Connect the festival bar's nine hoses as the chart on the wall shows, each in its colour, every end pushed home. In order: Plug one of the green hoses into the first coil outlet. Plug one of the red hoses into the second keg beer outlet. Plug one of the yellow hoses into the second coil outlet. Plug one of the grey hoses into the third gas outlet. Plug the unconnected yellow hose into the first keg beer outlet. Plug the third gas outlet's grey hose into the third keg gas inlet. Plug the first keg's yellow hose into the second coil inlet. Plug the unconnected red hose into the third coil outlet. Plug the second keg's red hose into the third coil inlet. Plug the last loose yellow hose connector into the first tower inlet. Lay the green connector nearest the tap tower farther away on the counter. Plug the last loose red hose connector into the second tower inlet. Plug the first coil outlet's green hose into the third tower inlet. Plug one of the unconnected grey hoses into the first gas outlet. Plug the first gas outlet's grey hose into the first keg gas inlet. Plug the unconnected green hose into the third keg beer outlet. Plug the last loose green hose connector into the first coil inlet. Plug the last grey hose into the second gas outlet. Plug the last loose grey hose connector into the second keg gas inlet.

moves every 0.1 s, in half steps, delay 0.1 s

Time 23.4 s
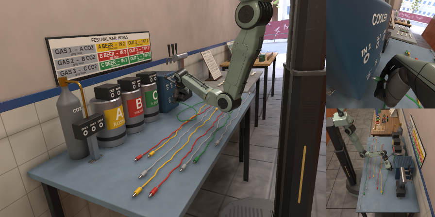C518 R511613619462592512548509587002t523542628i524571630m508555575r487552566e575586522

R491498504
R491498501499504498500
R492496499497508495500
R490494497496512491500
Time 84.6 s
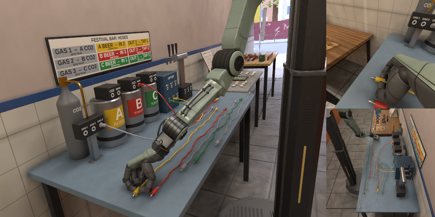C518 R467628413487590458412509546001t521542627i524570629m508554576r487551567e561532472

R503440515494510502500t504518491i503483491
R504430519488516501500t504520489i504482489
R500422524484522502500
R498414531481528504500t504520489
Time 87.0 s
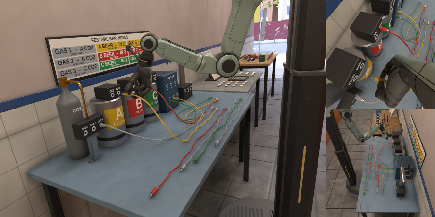C518 R455564503436569466534565568000t522542628i524570629m508554575r487551567e565537498

R481496528t505519490
R486498515t504515493i503485492m500500499r500501499
R492500506502500499500t503511495i502489494m500501498r499501498
Rt502507497i501492496
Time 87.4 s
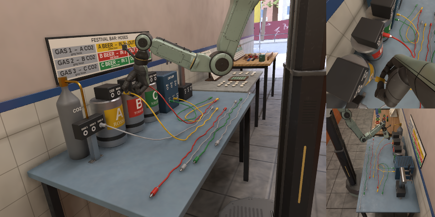C518 R451563509437570468538564567001t522542628i524570629m508554575r487552567e559535500

Rm501500500r499500500
Rm500499501r500500501
hold
hold
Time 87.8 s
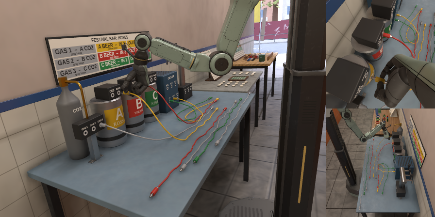C518 R451563509437571468538564567001t522541628i524569629m508554575r486552566e559535500

hold
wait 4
R493502505
R487506509
R485504510
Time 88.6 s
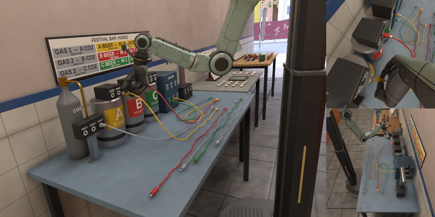C518 R451563509437571468538564567001t522541628i524569629m508554575r486552567e558535500

R487500509
R490500507
R492500506
R492496503499504498500
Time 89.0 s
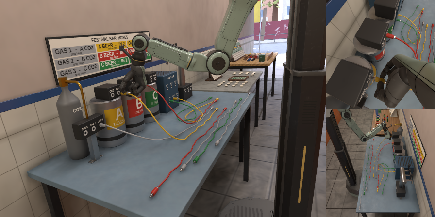C518 R448564511437571468538564567001t522541628i524569629m508554575r486552567e556534501

R491496501498506497500
R490498500
R491498501t503511496i502490495m500500501r500499501
R493498505t503513494i502488493
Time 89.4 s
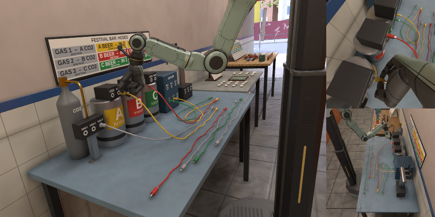C518 R446564511437571469541564565001t522541628i524570629m508554575r486552567e553533501

R494498509t504515493i503486492
R493500507t504517492i503484491
R491502504t505519490i504483489
Rt504520490i502481488
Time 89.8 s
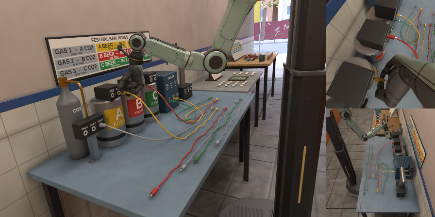C518 R446564512437571469541564565001t522542628i526570629m508554576r486551567e553533501

Rt505522489i502479487
Ri504480488
hold
hold
